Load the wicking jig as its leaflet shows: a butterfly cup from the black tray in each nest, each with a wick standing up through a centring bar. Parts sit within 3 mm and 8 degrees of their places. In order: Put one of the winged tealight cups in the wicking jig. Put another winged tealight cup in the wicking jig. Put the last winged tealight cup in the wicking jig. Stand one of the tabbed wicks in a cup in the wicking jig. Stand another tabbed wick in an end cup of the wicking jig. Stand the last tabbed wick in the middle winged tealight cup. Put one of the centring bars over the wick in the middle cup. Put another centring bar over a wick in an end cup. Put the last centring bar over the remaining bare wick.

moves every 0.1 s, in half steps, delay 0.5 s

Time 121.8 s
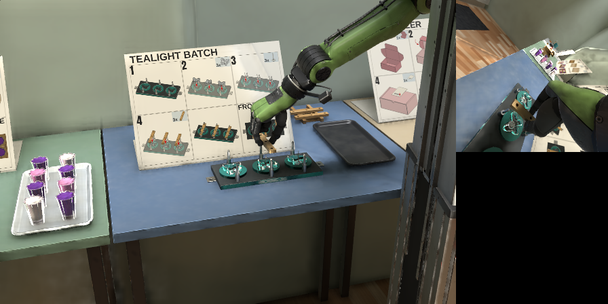C526 R516639551493596525403500475005t515532624i516561625m506544572r490540564e603552556

hold
hold
hold
R500500500
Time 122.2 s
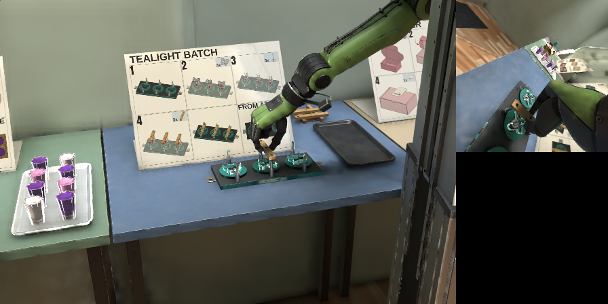C526 R517643551493596526403499476005t515532624i516561625m506544572r490540564e603554553

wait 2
R500504500502500499500
R500506500
R502508499
R502508499
R500508500
R500506500
R500504500
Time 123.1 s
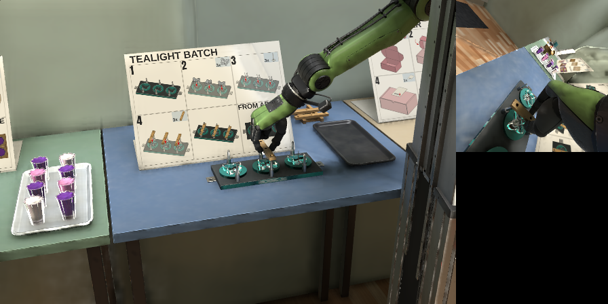C526 R517644551493596526403500476005t515532624i516561625m506544572r490540564e602555553

hold
hold
hold
R499502498
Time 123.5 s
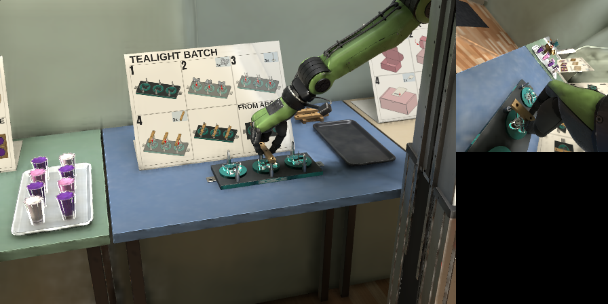C526 R517645551493596527403500476005t515532624i516561625m506544572r490540564e602556552

R499504498501498502500
R499506498
R500508500
R500510500
R500514500
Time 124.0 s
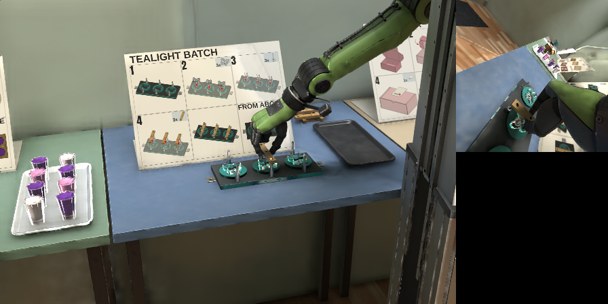C526 R517646551493596527403500476005t515532624i515561625m506544572r490540564e602556552

R500514500501500502500
R500514500
hold
hold
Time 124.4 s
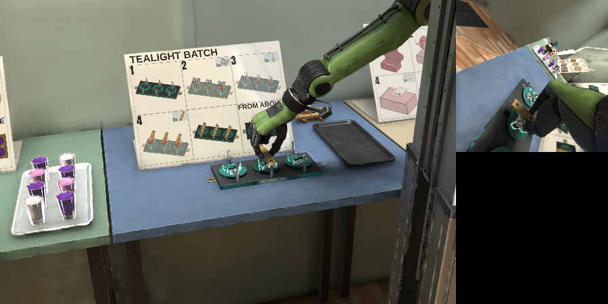C526 R517647551492596527403499475005t515532624i515561625m506544572r490540564e602557550

Rr500500499
R500502500
Ri500499500
Rt500501500r500500501
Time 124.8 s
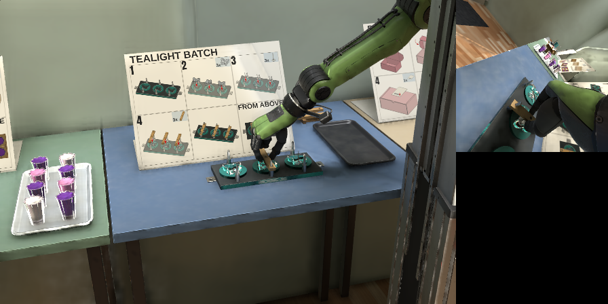C526 R516650551491596527403498475005t514532624i515561625m506544572r490540564e601559549

Rt500499500i500501500
Rt500497500i500502500
Rt500496500i500504500
hold
Ri499504500
hold
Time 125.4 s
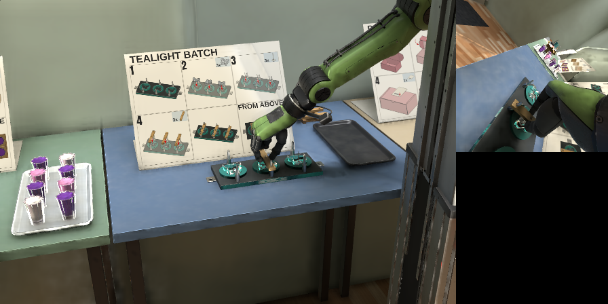C526 R517650551491596528403499475005t514533624i515561625m506544571r490540563e601559549

Rt501499500
Rt501498500i500501500m500500501r500500501
Rm500500502
Rr500500501
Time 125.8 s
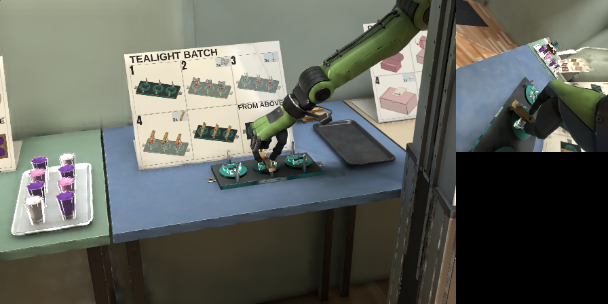C526 R517650551491596527403498475010t514529624i516563625m506544571r490540564e601559549

Rm500500502r500500501
R500498500
R500490500
R500482500499500498500
R501470502
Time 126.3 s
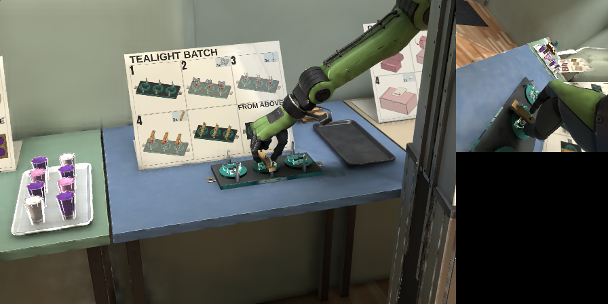C526 R517650551491596528403499475013t515527624i515566625m506544574r490540565e601559549

R505462509496500498500
R511448519496502493500
R522438529496506486500
R535444540497512479500
R549458548500518472500
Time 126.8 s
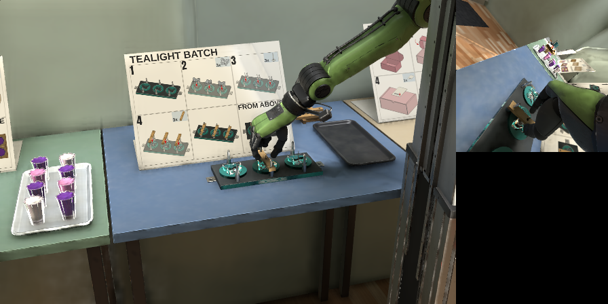C526 R517647551492596527403499475013t515527624i515567625m506544574r490540566e602557551

R554474552503526473500
R554486552505530476500
R551494551507532480500
R548496551508534482500
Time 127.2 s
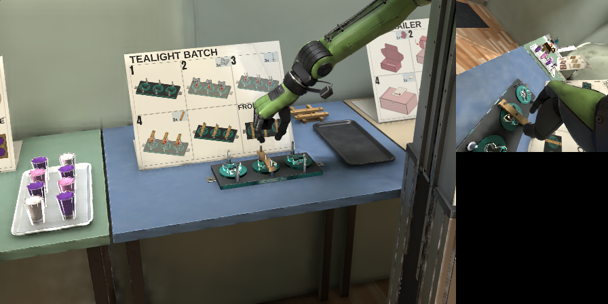C526 R521635557502597524402507479013t515527624i515567625m506544574r490540566e602544567

R545498550510536485500
R543500549511536487500
R542502548511536491500
R540502549512536493500
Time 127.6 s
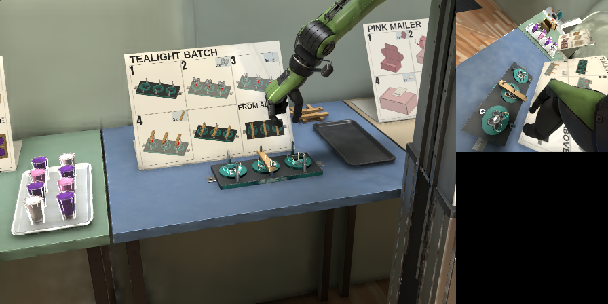C526 R533632567524594524403525499013t515527624i515567625m506544574r490540566e597532579

R539502551513536495500
R537502552514536496500
R534502554515536498500
R531502558514536501500
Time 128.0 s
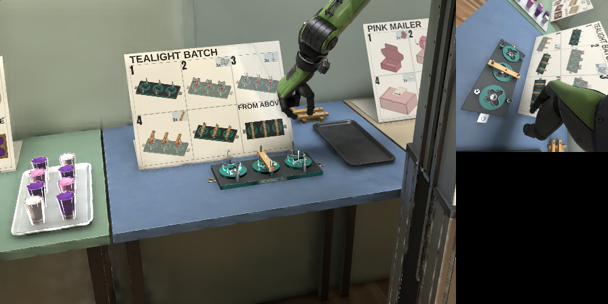C526 R542631576537590522408532522013t515527624i515567625m506544574r490540566e595528582

R529502566516536504500
R528502572519534505500
R525500583520534507500
R521500592519532510500
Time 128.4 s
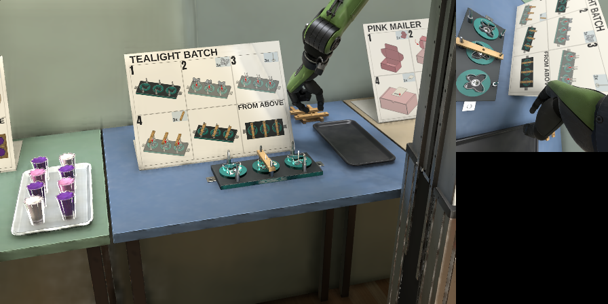C526 R551632588546587519420531551013t515527624i515567625m506544574r490540566e593525585

R509504599516530516500
R498508600515528521500
R489514592510528524500
R485520578504526528500
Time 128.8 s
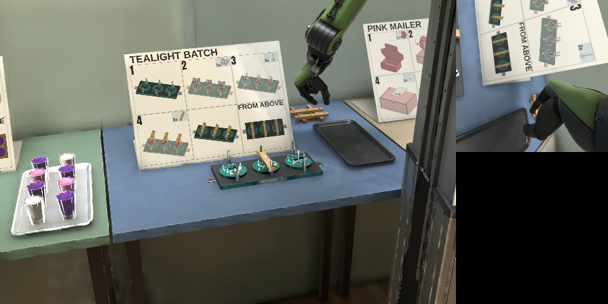C526 R557632601548586518433522571013t515527624i515567625m506544574r490540566e592523586

R488528558501526530500
R493532543498526529500
R496536525495522526500
R496536514494520522500
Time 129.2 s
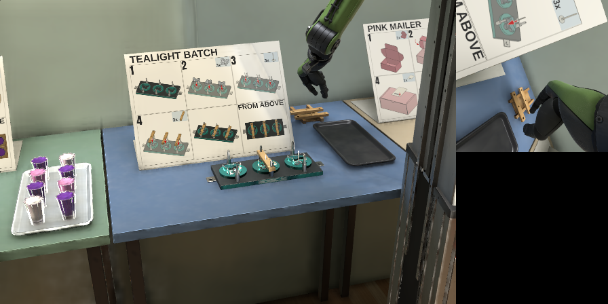C526 R559634621541590518449506586013t515527624i515567625m506544574r490540566e589524587

R499534505494516517500
R498530501495512515500
R500524500
R500520500
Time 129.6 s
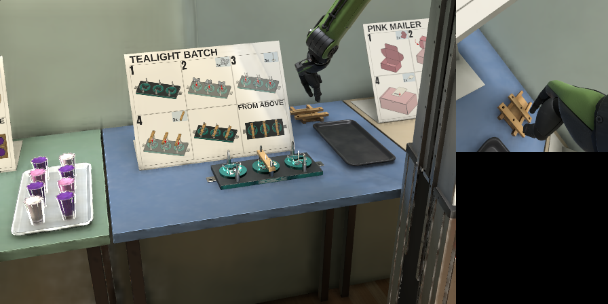C526 R557642632523597510467498594013t515527624i515567625m506544574r490540566e589533583

R500512500
R497504499500500500500
hold
hold
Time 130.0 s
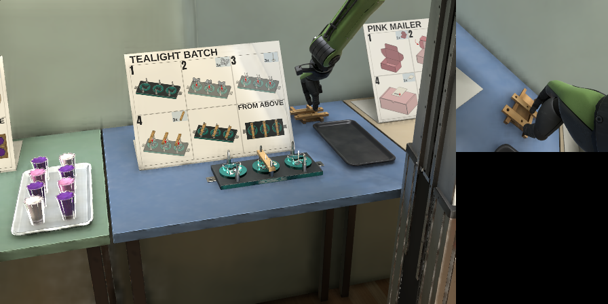C526 R556648632513599505476499597013t515527624i515567625m506544574r490540566e588541579

R500498500
hold
hold
hold
R500508500
